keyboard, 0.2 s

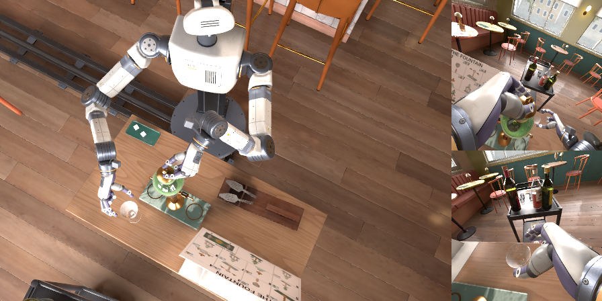R -335 1521 359, 56 71 -43, -61 0 -79, 79, tips 15 0 124, 24 93 125, 6 93 125, -10 41 66, -21 39 59. L -139 1237 405, -81 57 -11, -14 0 99, 6, tips 16 -32 124, 16 -61 126, 7 -46 62, -10 -43 56, -22 -42 50. Base. Camera 2407, 4 93 36, 100 -5 0

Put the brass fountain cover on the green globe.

L> f1 w1 x6
